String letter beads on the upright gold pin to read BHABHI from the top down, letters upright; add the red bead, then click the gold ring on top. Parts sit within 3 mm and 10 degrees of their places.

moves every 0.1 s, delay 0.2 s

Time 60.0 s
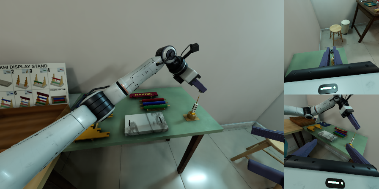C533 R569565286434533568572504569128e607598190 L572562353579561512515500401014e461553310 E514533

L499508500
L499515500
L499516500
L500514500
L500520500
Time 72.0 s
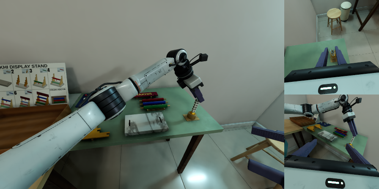C533 R569565286434533568572504569128e608598190 L572576354562578509514500401030e471547306 E514533

L462500504500495499500e460521513
L454503510500490498491
L449506515500487498500
L448507518500485498500
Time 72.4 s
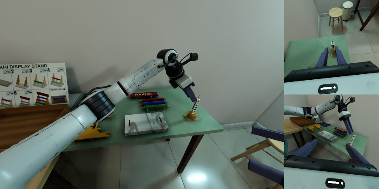C533 R569564286434533568572504569128e608598190 L557575355563577515522500402030e455555311 E514533

L449507519500484498500
L449507520501484498500
L449507520501484498500
L448507520501484498500
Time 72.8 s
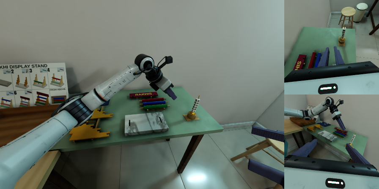C533 R569564286434532568572504569128e608598190 L534579363560574530545500410021e434563311 E514533

L448507520501484498500e463512490
L448507520501484498500e465512488
L448507519502484498500e467510487
L447507519502484499500
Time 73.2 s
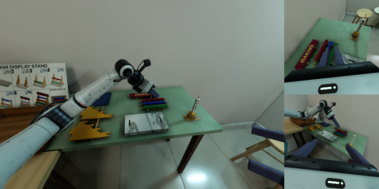C533 R569564286434532568572504569128e608598190 L511582371553571545565500424021e417568307 E514533

L447507519501484499500
L447507519501484499500
L447507519502484499500
L446506519502484499500
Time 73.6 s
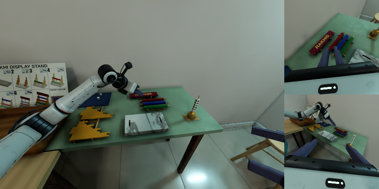C533 R569565286434533568572504569128e607598190 L487585379542569559581500442021e404571300 E514533

L446507518502484499500
L446507517502484500500
L446507517502484500500
L445506517502483499500
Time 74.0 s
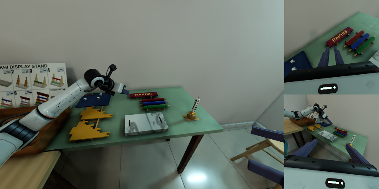C533 R569565286434533568572504569128e607598190 L464588387527566570593500463021e393571293 E514533

L445507517502483500500
L445507516502484500500
L445507516502484500500
L445507516502484500500
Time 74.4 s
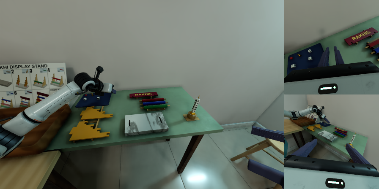C533 R569565286434533568572504569128e607598190 L443590393512564576599500484021e388571289 E514533

L445507516502484501500
L445506515502483501500
L445507514502483500500
L446507514502484500500
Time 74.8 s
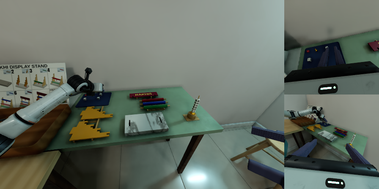C533 R569565286434533568572504569128e607598190 L415593401491562578599500512021e384571285 E514533

L451506512502486501500
L459504510502488501500
L470503508501491501500
L479502506501493501500
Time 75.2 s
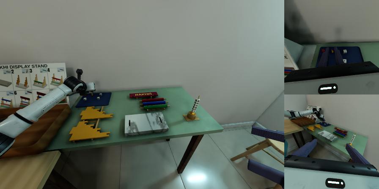C533 R569565286434533568573504569128e607598190 L396596405476560576595500531021e385571285 E514533

L487502503501495500500
L491501502500497500500
L492501502500498500500
L492501502500498501500
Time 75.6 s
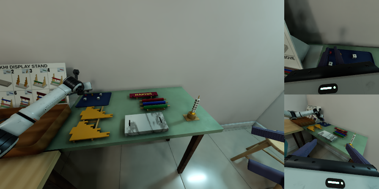C533 R569565286434533568572504569128e607598190 L387597407468559574592500540021e386571287 E514533

hold
hold
L500500500
hold
L500501500
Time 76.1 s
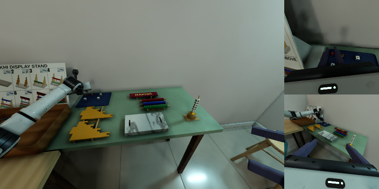C533 R569565286434533568572504569128e608598190 L384597408466559573591501541021e387571287 E514533

L498505502
L497510503501500499500
L497513502
L498513501
L500513501
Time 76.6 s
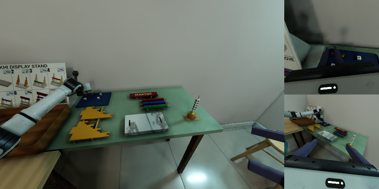C533 R569565286434533568572504569128e608598190 L383601409467559574591500541021e387572287 E514533

L500513500
L500507500
hold
hold
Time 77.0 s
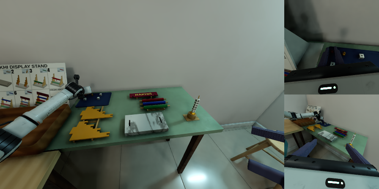C533 R569565286434533568572504569128e608598190 L383606409467558574591500542021e387574287 E514533

L500500500500500500488
hold
hold
hold
L500498500
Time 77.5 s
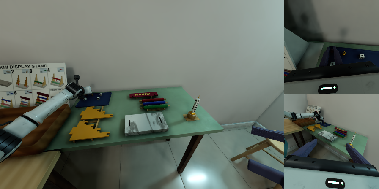C533 R569565286434533568572504569128e607598190 L383606409467558574591500541015e387574287 E514533

L500488500500500500494
L503478499500500500504
L519474494499504500500
L537476489499509500500
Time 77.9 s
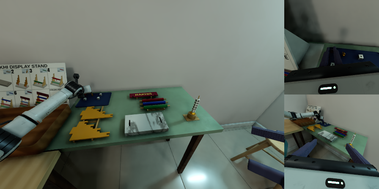C533 R569565286434533568572504569128e607598190 L384601409467558574591500541014e387572287 E514533

L547480486500511500500
L551484485500512500500
L553486485500512500500e498497500
L553487485499512500500
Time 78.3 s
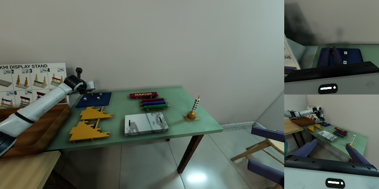C533 R569565286434533568572504569128e608598190 L403591403478558578596500527015e385571286 E514533

L553487484499512500500
L553487484500512500500
L553486484500512499500
L553486484500511499500
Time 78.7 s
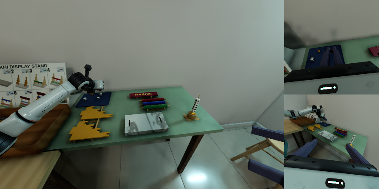C533 R569564286434533568572504569128e608598190 L423586397490559580599501512015e385570287 E514533

L552486484500511500500
L552486484500511500500
L552485484500510500500
L552485484500510500500
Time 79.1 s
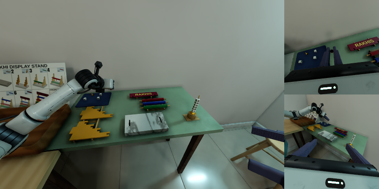C533 R569564286434533568572504569128e608598190 L449579390506559581600500493015e392571293 E514533

L552486484500510500500
L553488484500510500500
L553488484500509500500
L553489484500509499500
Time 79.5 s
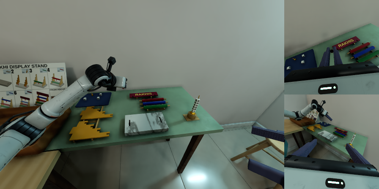C533 R569564286434533568573504569128e608598190 L472573383517558579598501478015e403571300 E514533

L553491484500509499500
L552492484500509500500
L553492483500509500500
L553493483500508500500
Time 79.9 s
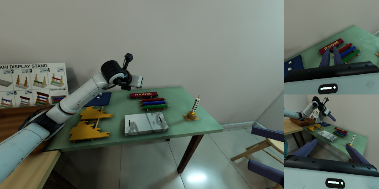C533 R569564286434533568573504569128e608598190 L493569377527558577594500467015e413570305 E514533

L553494484500508500500
L553493484500508499500
L553494483500508499500
L553495483500508500500
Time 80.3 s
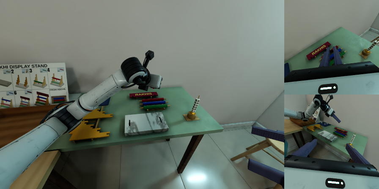C533 R569564286434533568573504569128e608598190 L519566369537559572589500454015e432567310 E514533

L553495484500508500500
L553496484500508499500
L553496483500508499500
L551496483501507500500
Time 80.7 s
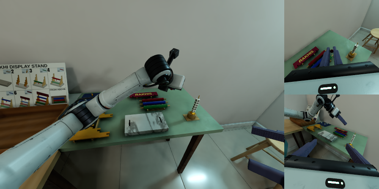C533 R569564286434533568573504569128e608598190 L542564362545559567583500444015e448563311 E514533

L545496486501507500500
L538497488500506499500e524489495
L526498492500504499500e514487498
L516499495500502500500e509489499
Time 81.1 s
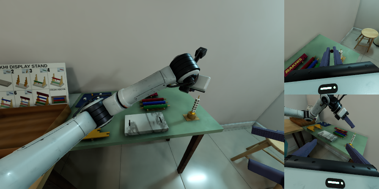C533 R569564286434533568573504569128e608598190 L563562356551559563577500436015e462559308 E514533

L510500497e505494499
L509500497500501500500
L508499498500502500500
L507499498
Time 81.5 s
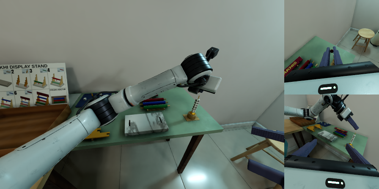C533 R569565286434533568573504569128e607598190 L568562354552559562576500435015e465556308 E514533

L504500499
hold
hold
hold
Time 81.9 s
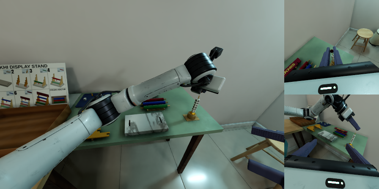C533 R569565286434533568572504569128e607598190 L570562354553559561575500434015e467555308 E514533

L500508500
L500515500
L500516501
L500513500
L500514500
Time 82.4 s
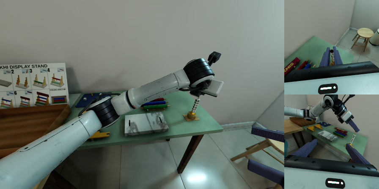C533 R569565286434533568572504569128e607598190 L570567354553559561575500434015e466558307 E514533

L500515500500500500515
L500510500
L500504500
hold
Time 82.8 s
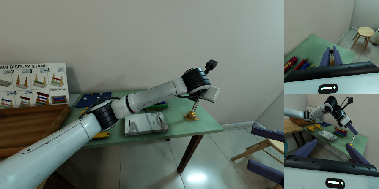C533 R569565286434533568572504569128e607598190 L570572354553559561575500434015e465561307 E514533

hold
hold
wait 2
L492498491
L482498485
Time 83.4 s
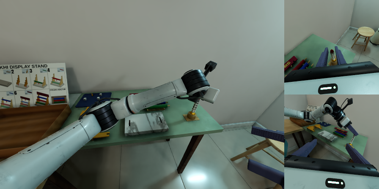C533 R569565286434533568572504569128e607598190 L570573354554559561575500434030e465561307 E514533

L468504493500498500500
L457512506499496501495
L452517516499496501500
L452518522499495501500
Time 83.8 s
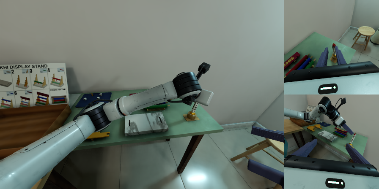C533 R569565286434533568572504569128e607598190 L558574351552559562577500436030e454565309 E514533

L452518525499495501500
L452517525499494501500
L451515525499493501500
L451513525499493501500
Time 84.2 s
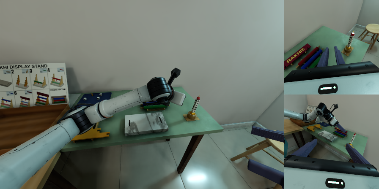C533 R569565286434533568572504569128e607598190 L536582361546560565581500442025e436570309 E514533

L450511525498492501500
L449509525498490501500
L449506524498489502500
L449504524498488502500
